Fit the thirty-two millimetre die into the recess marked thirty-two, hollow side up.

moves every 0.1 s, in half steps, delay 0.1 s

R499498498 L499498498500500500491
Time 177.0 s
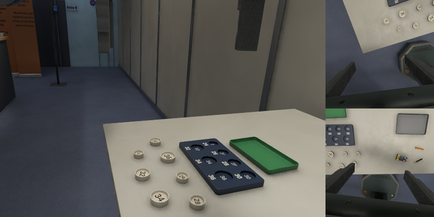C518 R528504304500600500515500401128e508453223 L467513400500600500515500401128e392473428

L503504488501502498500
L512516474500504492475
L526536453500506485500e510518503
L541554433500510479482e518524503
L549566419500512477500
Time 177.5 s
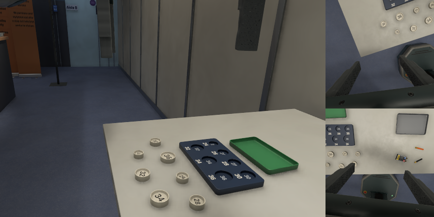C518 R528504304500600500515500401128e508453223 L471518394506600500512499401084e393475429

L554570409500514473483
L555572406500514473500
R497498497 L555574406500514471483
L555574406500516471500
L555574404498516470500
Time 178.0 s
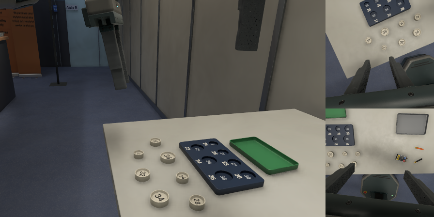C518 R528504304500600500515500401128e508453223 L482534376524597500502499400049e400476428

L555574406498516472500
L554578408498516472500
L550586417498514472500
L543594425498514470500
L532586441497514474500
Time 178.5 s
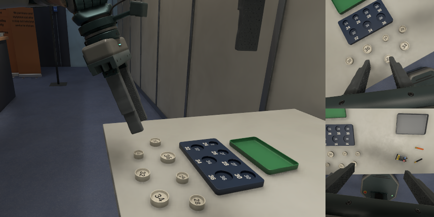C518 R528504304500600500515500401128e508453223 L493551359541591497492500400049e413476427

L518570459498512479500e524548503
L509544478e509542505
L501522490e498530506
hold
L499502498
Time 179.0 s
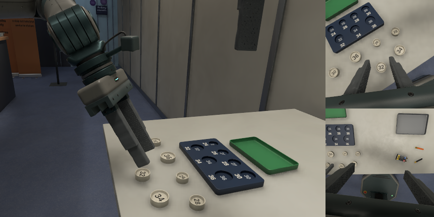C518 R528504305500600500515500401128e508453223 L495561354549587493487500401049e416483427

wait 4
L499496498
hold
hold
hold
L497520497
L497542497
L497548497
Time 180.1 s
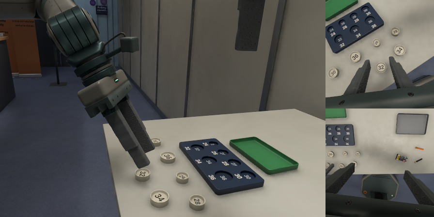C518 R528504304500600500515500401128e508453223 L496562354549587493487500401049e417484427

L498538499
L496522499
L497512497
hold
hold
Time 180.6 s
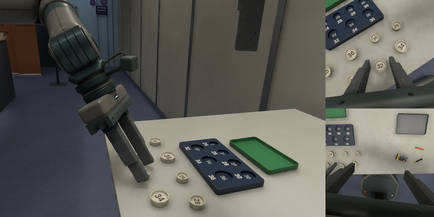C518 R528504305500600500515500401128e508453223 L495569354549587493487500401049e418487427

hold
L498498499500500500460
L498498499500500500460
L498498499500500500460
L499498498500500500490
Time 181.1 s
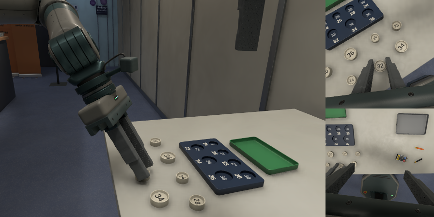C518 R528504304500600500515500401128e508453223 L495569354549587493487500401031e418487427

L499496498500500500490
L499484498500500500490
L499466498
L499448498
L499438498
L499452498e494478498
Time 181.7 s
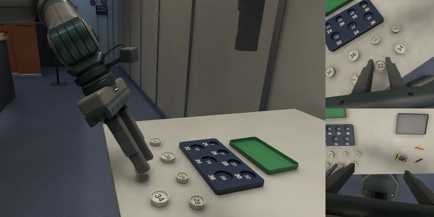C518 R528504305500600500515500401128e508453223 L495562354550587493487500401031e416484427

L499472498
hold
hold
hold
L515496513
L535494531
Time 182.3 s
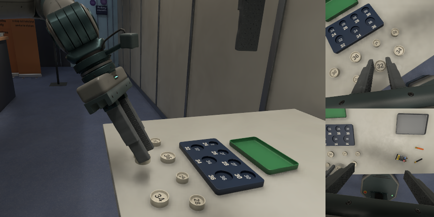C518 R528504305500600500515500401128e508453223 L495559354549587493487500401031e416482427

L561494555
L579494571
L591492581e509492497
L596492585e516488496
L598494585e527490493
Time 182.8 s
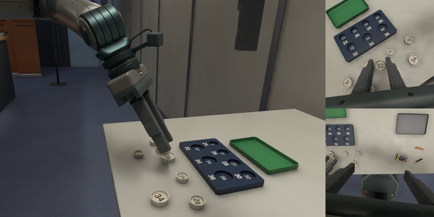C518 R528504305500600500515500401128e508453223 L510559367549587493487499401031e415482427

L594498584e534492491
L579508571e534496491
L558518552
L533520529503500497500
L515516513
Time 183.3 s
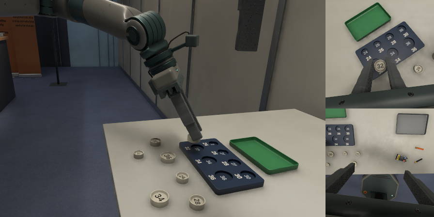C518 R528504305500600500515500401128e508453223 L526561381549587493487499401031e421481425

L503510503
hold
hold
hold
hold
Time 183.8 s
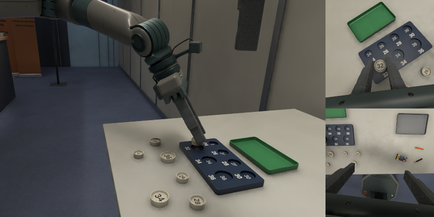C518 R528504304500600500515500401128e508453223 L528563382550586494487500401031e421482425

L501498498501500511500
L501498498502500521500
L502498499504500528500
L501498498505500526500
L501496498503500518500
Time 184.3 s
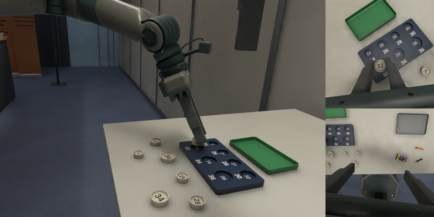C518 R528504304500600500515500401128e508453223 L528563382538592495487500401031e428478423

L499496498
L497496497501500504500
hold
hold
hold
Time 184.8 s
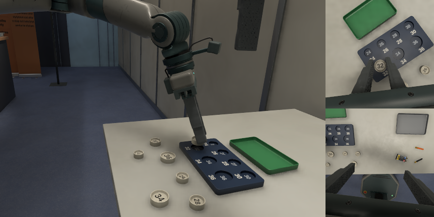C518 R528504305500600500515500401128e508453223 L528563382534594496486500401031e431477422

L498498499
L500502500
L499506502
L500508500
L498508499
L499510498
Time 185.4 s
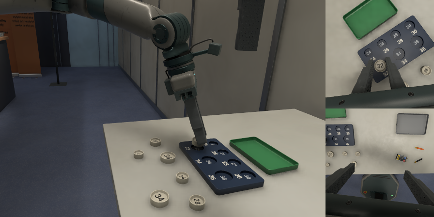C518 R528504305500600500515500401128e508453223 L528564383534594496486500401031e431478422

L497510497
L499510498
L499508498
L499508498
L499508498e507496496
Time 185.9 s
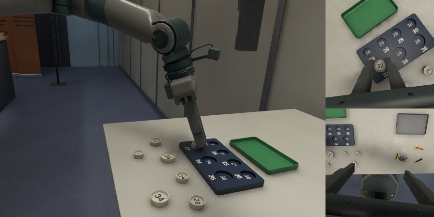C518 R528504304500600500515500401128e508453223 L528566383534594496487500401031e432479422

L499506498e507496496
hold
hold
hold
L498500499500500500517
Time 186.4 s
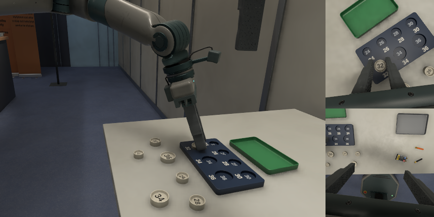C518 R528504304500600500515500401128e508453223 L528567383534594496486500401031e432478421

hold
hold
hold
L499494498
L499482498
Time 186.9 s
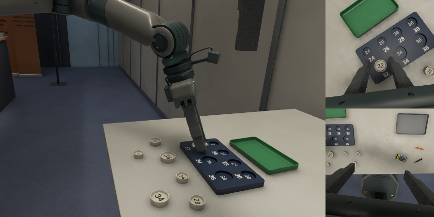C518 R528504305500600500515500401128e508453223 L528568383534594496486500401048e432478421

L497464497
L488432499
L479404500
L475394501
L473402500e469472506
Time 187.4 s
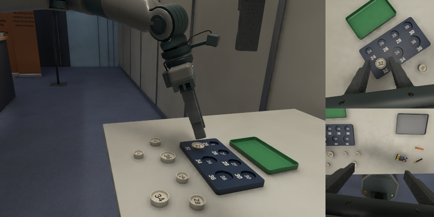C518 R528504305500600500515500401128e508453223 L526555383535594496487500401048e427475423

L479434500e480478503
L488464499
hold
hold
hold
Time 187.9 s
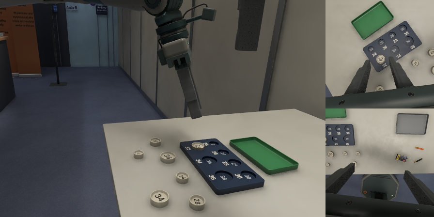C518 R528504304500600500515500401128e508453223 L524547383534594495486500401048e424472423

hold
hold
hold
hold
hold
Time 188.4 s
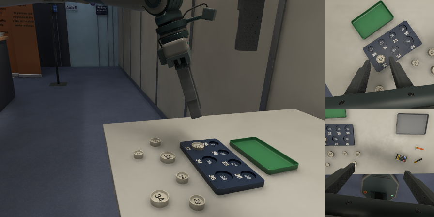C518 R528504305500600500515500401128e508453223 L524546383534594495486500401048e424472423

hold
hold
hold
hold
hold
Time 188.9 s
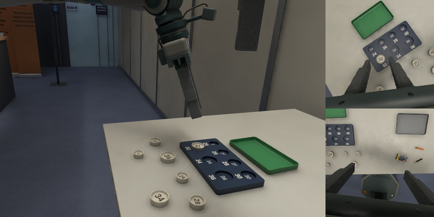C518 R528504305500600500515500401128e508453223 L524546383534594495486500401048e424472423

done
